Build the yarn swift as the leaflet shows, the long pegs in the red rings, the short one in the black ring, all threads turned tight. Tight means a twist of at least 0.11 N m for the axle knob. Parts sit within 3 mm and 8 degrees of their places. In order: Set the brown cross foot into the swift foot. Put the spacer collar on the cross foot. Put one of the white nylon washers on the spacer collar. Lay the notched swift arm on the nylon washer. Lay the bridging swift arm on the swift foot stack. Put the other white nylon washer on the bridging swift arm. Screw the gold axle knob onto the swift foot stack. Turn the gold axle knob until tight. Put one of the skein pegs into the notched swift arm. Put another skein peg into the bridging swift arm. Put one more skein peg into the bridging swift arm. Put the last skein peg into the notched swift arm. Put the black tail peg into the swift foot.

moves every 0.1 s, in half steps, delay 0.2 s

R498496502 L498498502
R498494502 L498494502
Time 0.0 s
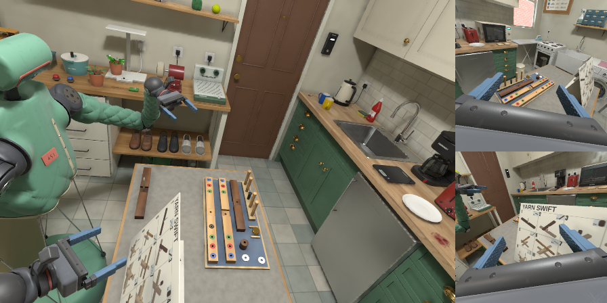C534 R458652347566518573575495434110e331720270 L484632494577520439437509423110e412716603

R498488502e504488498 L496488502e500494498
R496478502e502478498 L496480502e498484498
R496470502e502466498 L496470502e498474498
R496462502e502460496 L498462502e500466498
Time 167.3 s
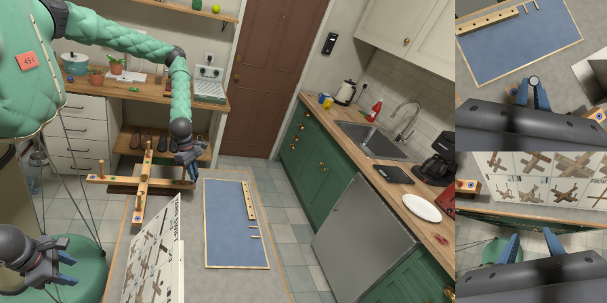C534 R433686345547585525547500412050e286639295 L501680450540588475446500416013e452601583

L388508479500510500500e494528494
L392512479500510502500e493532490
L392520479500510502500e493538486
L400524481498510500500e493538484
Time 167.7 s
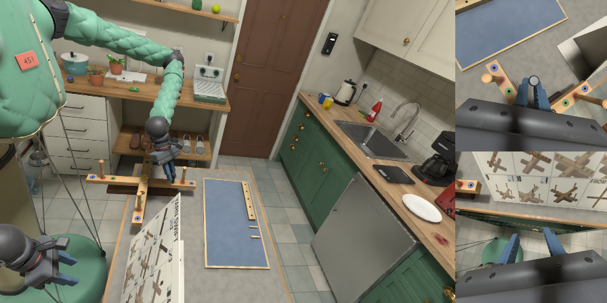C534 R433686345547585525547500412050e286639295 L478681445538588472440501420013e450606583

L407532482498510500500
L435534488
L462534495500504500500
L482522499
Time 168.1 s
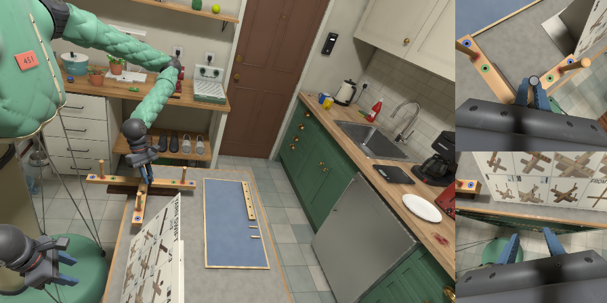C534 R433686345547585525547500412050e286639295 L459685441536588469435500424013e448615580

hold
L498498502
hold
hold
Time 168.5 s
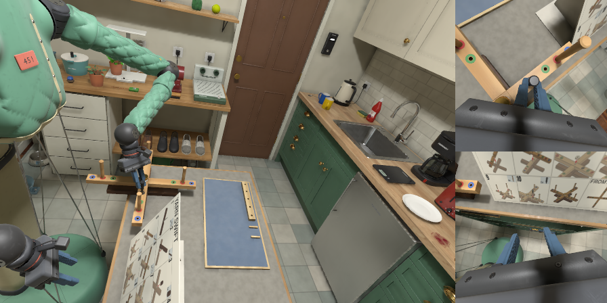C534 R433686345547585525547500412050e286639295 L452691439535588468433500426013e446620579

L498506502
L498514504
L496518504e500504496
L498516502
L498516502
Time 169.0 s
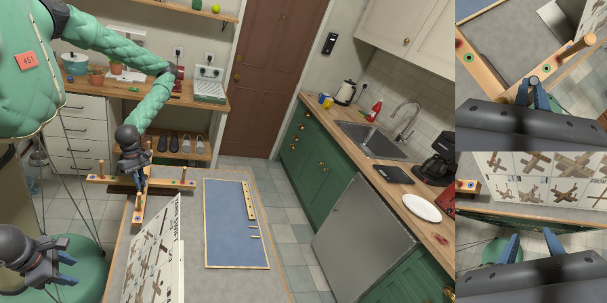C534 R433686345547585525547500412050e286639295 L452694439535588468433500426013e445621579

L496518502
hold
hold
hold
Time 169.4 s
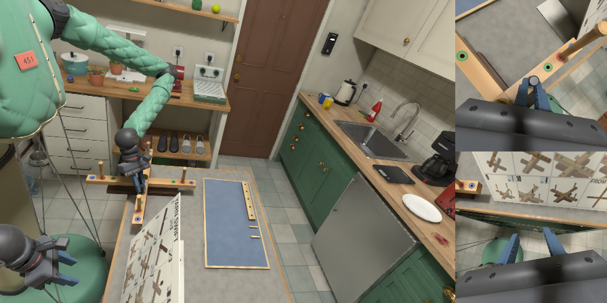C534 R433686345547585525547500412050e286639295 L452697439535588468433500426013e444622579

L498498502
hold
L498498502500500500516
hold
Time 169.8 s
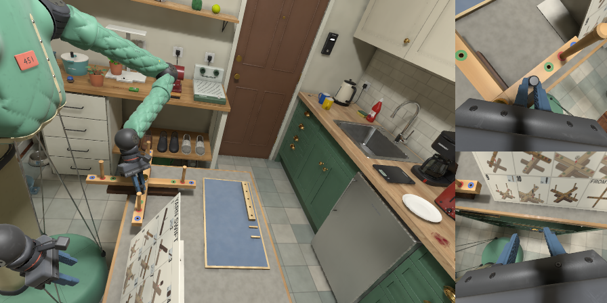C534 R433686345547585525547500412050e286639295 L452698439535588468433500426012e444623579

hold
hold
hold
hold
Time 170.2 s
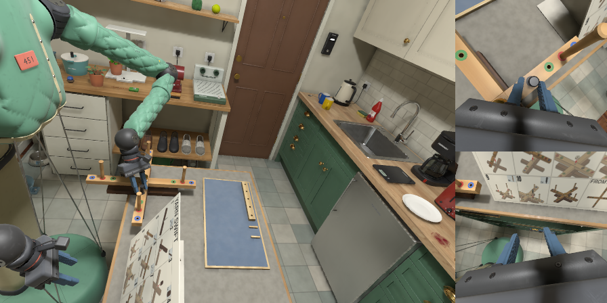C534 R433686345547585525547500412050e286639295 L452698439535588468433500426028e444623579

hold
L498474502
L498448504e514472501
L501430510e515460509
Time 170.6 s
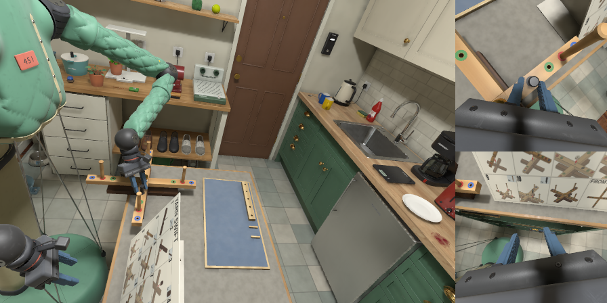C534 R433686345547585525547500412050e286639295 L452697439535588468433500426028e444623579

L503428520500500500526e509454521
L509428547e493440547
L517436573e473432572
L520446591e456428587
